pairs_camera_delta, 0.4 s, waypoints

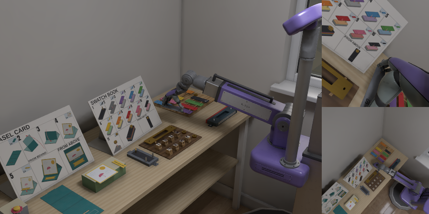R 64 7 2282, 5 91 42, -78 -23 58, 93, tips 15 -19 118, 21 111 115, 4 112 119, -12 112 116, -28 102 98. Base. Camera 1135, 0 -90 -45

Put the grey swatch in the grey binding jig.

position x=-35 y=+47 z=-88 rotation rx=-1.0 ry=+0.2 rz=-0.5 thumb thumb_x=-1 thumb_y=+3 thumb_z=+0 index index_x=+0 index_y=-5 index_z=+2 middle middle_x=+0 middle_y=-3 middle_z=+1 ring ring_x=+0 ring_y=-3 ring_z=+1 little little_x=+0 little_y=+0 little_z=+0 | base forward=+0 left=+0 turn_left=+0.0
